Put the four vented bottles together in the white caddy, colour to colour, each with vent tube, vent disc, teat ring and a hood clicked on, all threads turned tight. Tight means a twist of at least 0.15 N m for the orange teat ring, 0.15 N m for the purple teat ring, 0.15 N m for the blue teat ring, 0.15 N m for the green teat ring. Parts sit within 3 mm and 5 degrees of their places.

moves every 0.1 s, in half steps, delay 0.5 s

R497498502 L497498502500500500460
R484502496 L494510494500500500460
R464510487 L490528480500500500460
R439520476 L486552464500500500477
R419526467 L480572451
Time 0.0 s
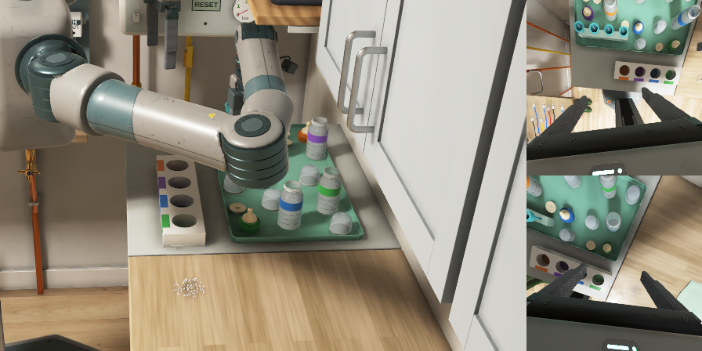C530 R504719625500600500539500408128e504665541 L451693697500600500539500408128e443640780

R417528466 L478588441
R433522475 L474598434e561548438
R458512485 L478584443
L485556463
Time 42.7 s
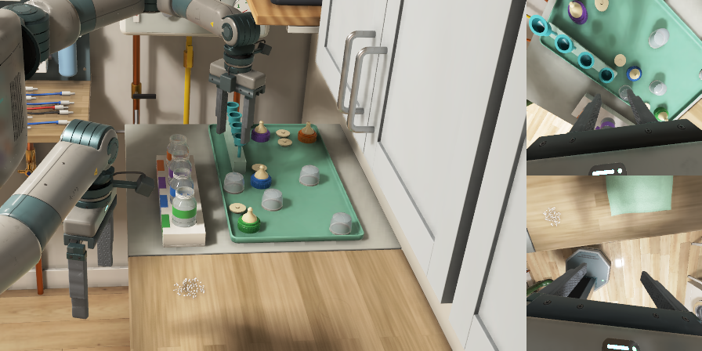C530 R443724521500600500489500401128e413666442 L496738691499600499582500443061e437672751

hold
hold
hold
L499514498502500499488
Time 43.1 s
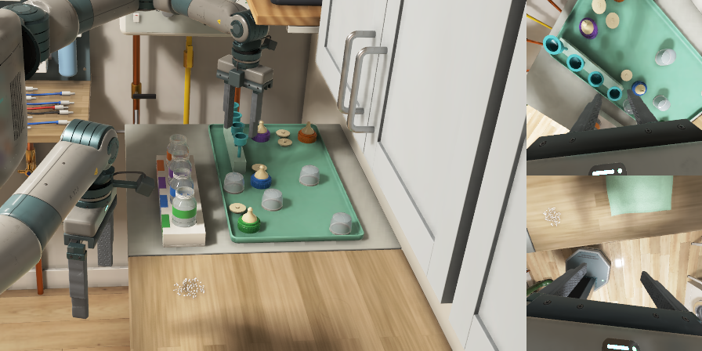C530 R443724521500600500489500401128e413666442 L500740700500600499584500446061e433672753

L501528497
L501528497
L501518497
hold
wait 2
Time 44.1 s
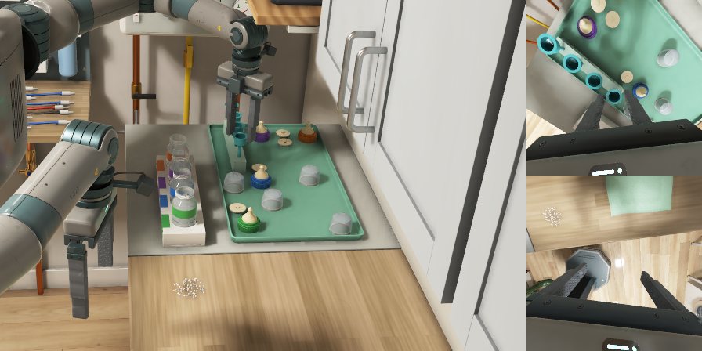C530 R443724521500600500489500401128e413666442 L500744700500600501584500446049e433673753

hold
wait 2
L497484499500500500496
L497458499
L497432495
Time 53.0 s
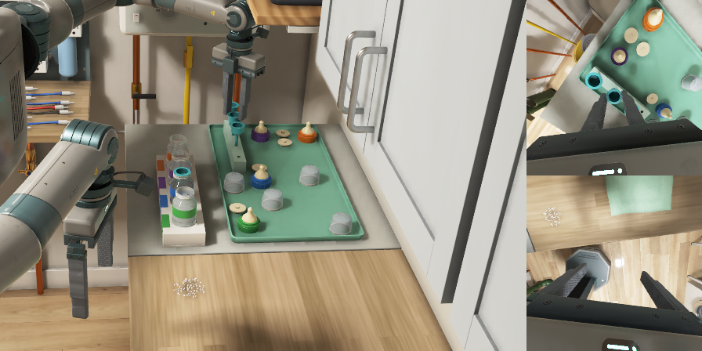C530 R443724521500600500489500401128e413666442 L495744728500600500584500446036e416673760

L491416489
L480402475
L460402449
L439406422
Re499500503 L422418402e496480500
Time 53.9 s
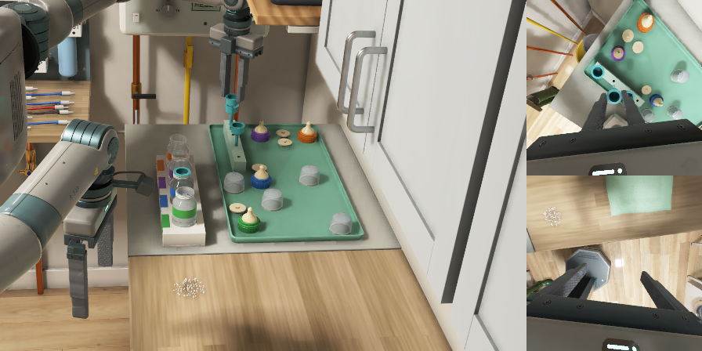C530 R443724521500600500489500401128e413666442 L491726723500600500584500447035e415670761

L413474389
L422488402
L434504418
L454510443
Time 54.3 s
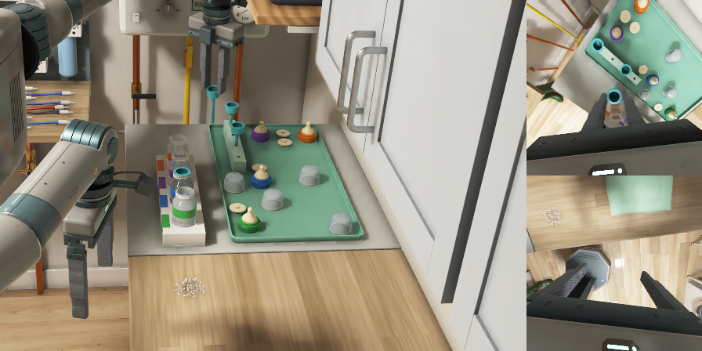C530 R443724521500600500489500401128e413666442 L480718708501600501584499447035e415668761

L472508468
hold
L494500494
hold
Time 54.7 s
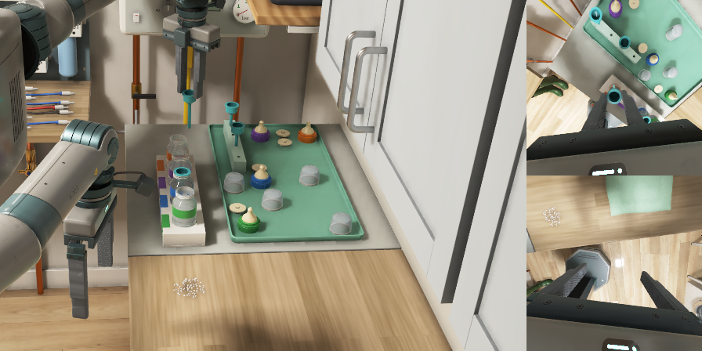C530 R443724521500600500489500401128e413666442 L467714692501600501584500446035e419666759

hold
L497526499e497500499
L497552499
L497580499
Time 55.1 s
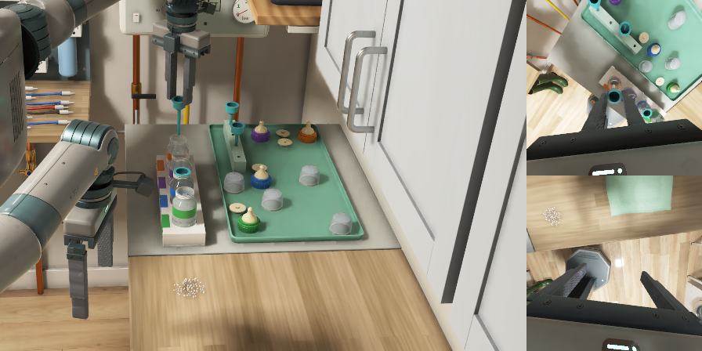C530 R443724521500600500489500401128e413666442 L463716686500600500584500446035e421666758

L499592498
L499590498
L499580498
L497568499
L497554499
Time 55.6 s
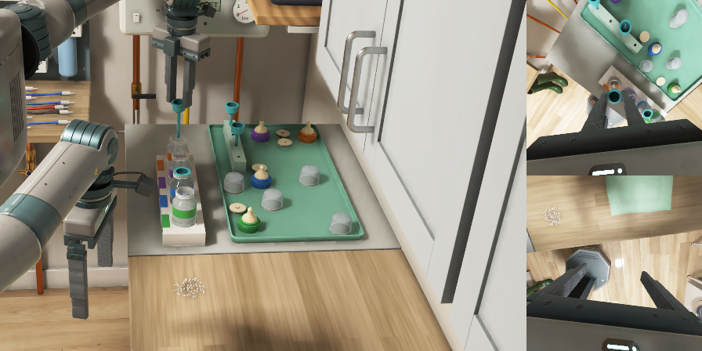C530 R443724520500600500489500401128e413666442 L463719686500600500584500447035e421666758

L497536499
hold
hold
hold
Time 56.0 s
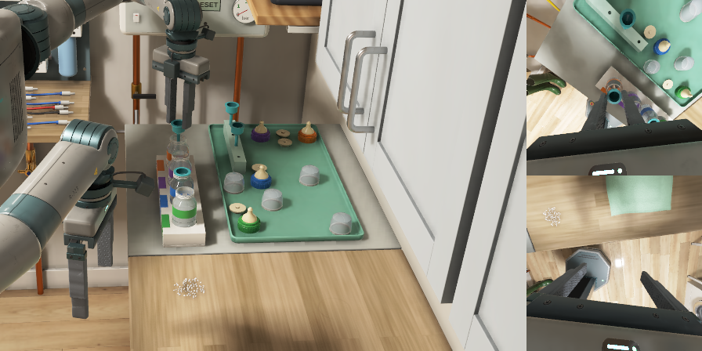C530 R443724521500600500489500401128e413666442 L463734686499600500584501446035e420670759

hold
L498498501500500500514
hold
hold
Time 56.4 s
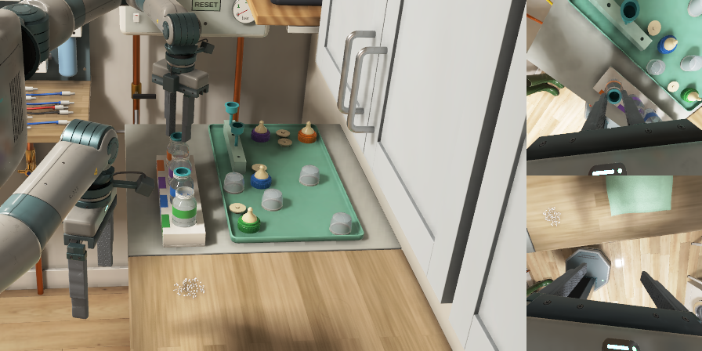C530 R443724521500600500489500401128e413666442 L463739686500600500584500446035e420672759

hold
L498496501
L502480508
L509466523
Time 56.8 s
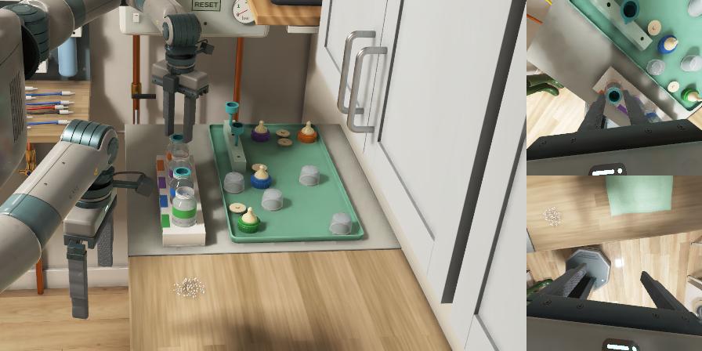C530 R443724521500600500489500401128e413666442 L463740686500600500584500446049e420672759

L525460550
L540466579
L554480605
L561492622
L567502630
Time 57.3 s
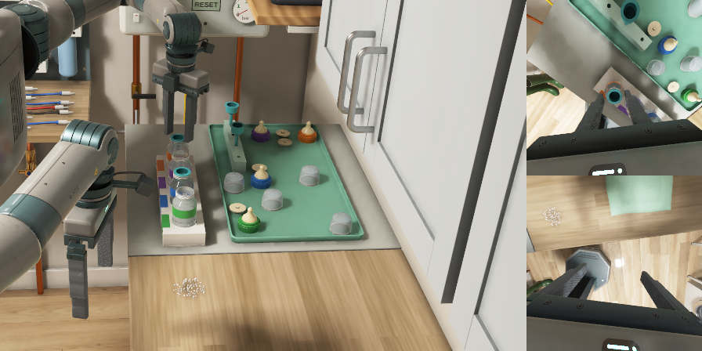C530 R443724521500600500489500401128e413666442 L464738687500600500584500446049e419671759

L567508635
L567512635
L567516635
L566518629
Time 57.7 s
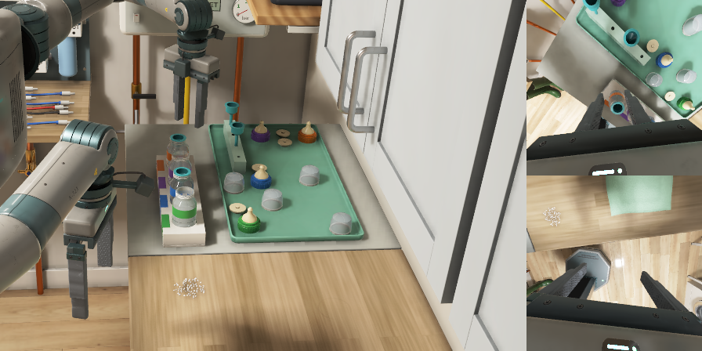C530 R443724520500600500489500401128e413666442 L470734698499600499584500446049e414670761

L562520623
L556518609
L546516592
L532510560
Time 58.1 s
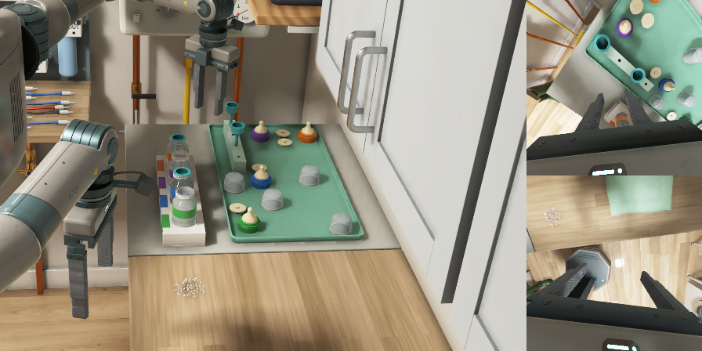C530 R443724521500600500489500401128e413666442 L482736721499600499584500446049e408671763

L518506534
hold
hold
hold
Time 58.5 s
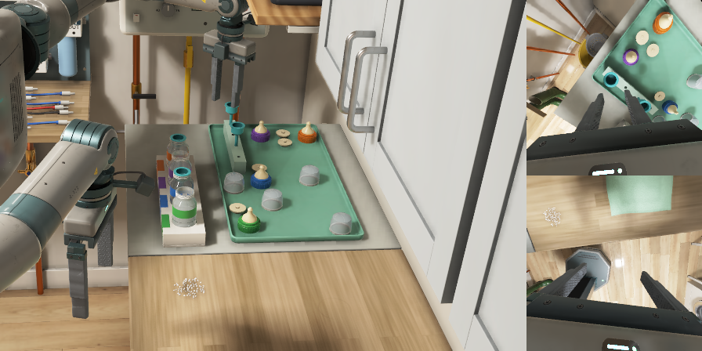C530 R443724521500600500489500401128e413666442 L491739738499600499584500447049e409671762

hold
L497512499
L497526499
L497526499
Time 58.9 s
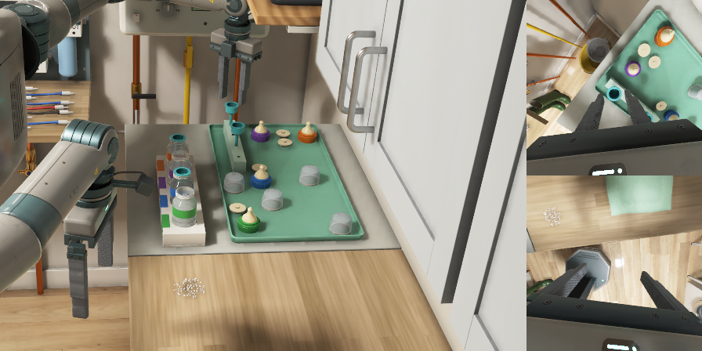C530 R443724521500600500489500401128e413666442 L493740743500600499584500446049e410672762

hold
L499506498501500497500
hold
hold
hold
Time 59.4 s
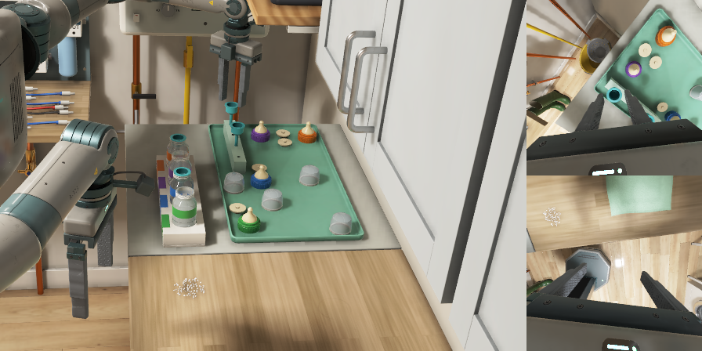C530 R443724521500600500489500401128e413666442 L493742743499600500584500446049e410672762

L497498499500500500483
hold
hold
hold
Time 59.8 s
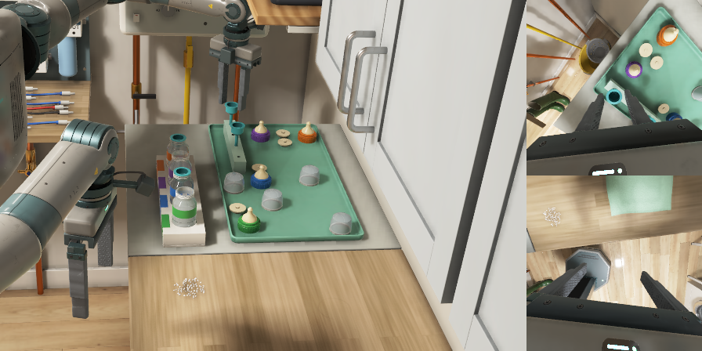C530 R443724521500600500489500401128e413666442 L493744743500600500584500446049e410672762

L499492498500500500496
L499472498
L498446497
L490424492
L480414482
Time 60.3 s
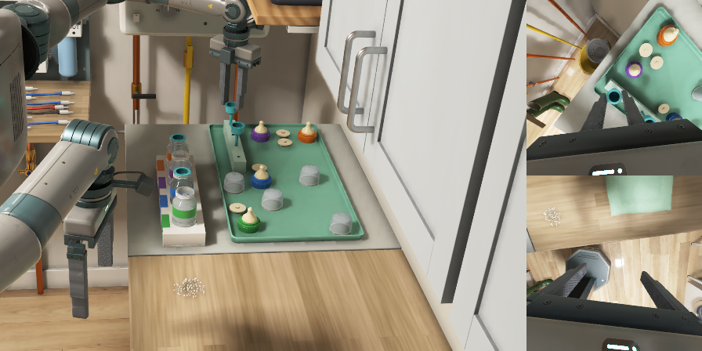C530 R443724521500600500489500401128e413666442 L493744743500600500584500446035e410672762

L461414458
L439420434
L425428410
L417436396
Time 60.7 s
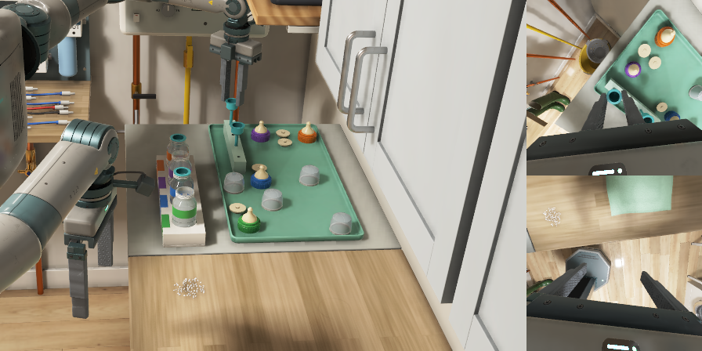C530 R443724521500600500489500401128e413666442 L493740743500600500584500446035e410672762

L417444384
L421452377
L429460370
L438466365
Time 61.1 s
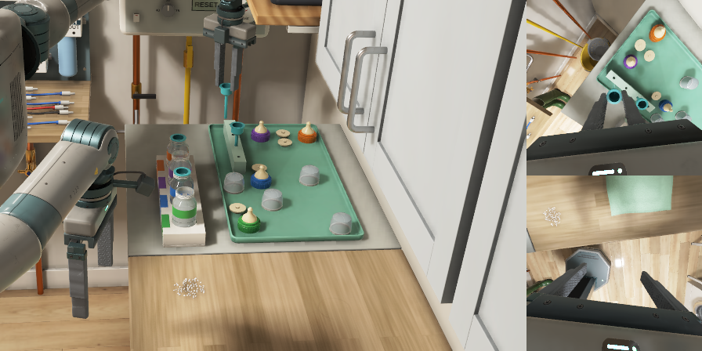C530 R443724521500600500489500401128e413666442 L488727736501600500584499446035e407670763

L446470360
L454470357
L464474354
L473480350e615462454
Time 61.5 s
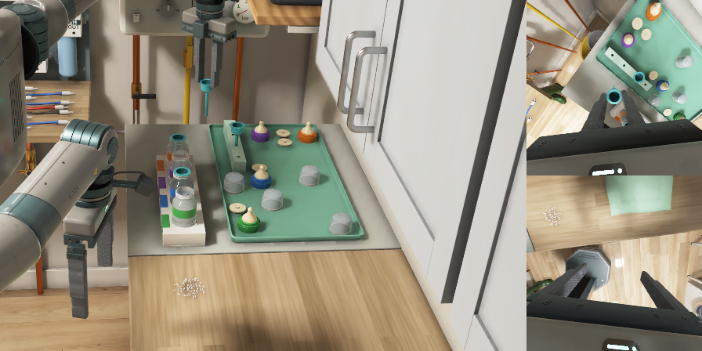C530 R443724521500600500489500401128e413666442 L476719720501600501584499446035e404669763

L483490351e625454444
L491500356
L497512371
L501520397
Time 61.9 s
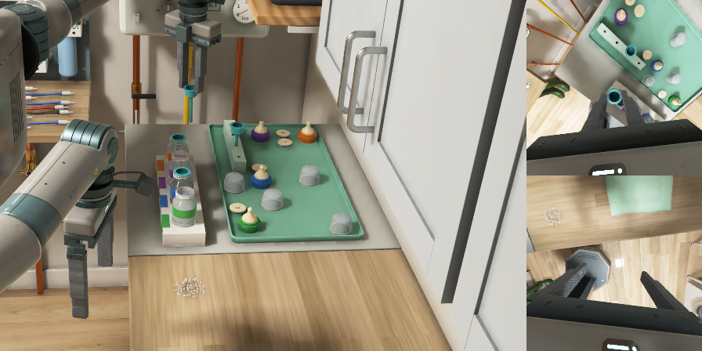C530 R443724521500600500489500401128e413666442 L468714699501600501584499446035e412668761

L501520432
hold
hold
hold
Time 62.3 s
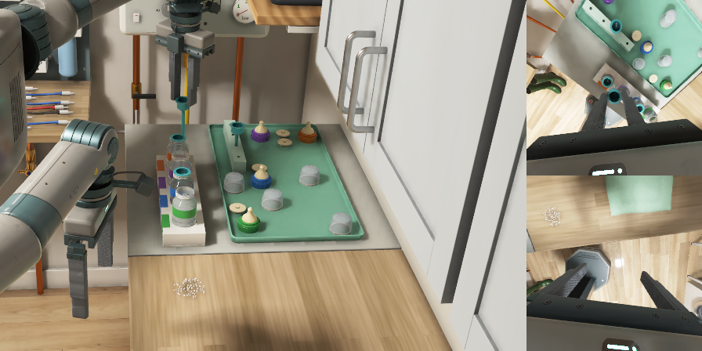C530 R443724520500600500489500401128e413666442 L466713675500600501584500446035e435662752

hold
hold
hold
hold
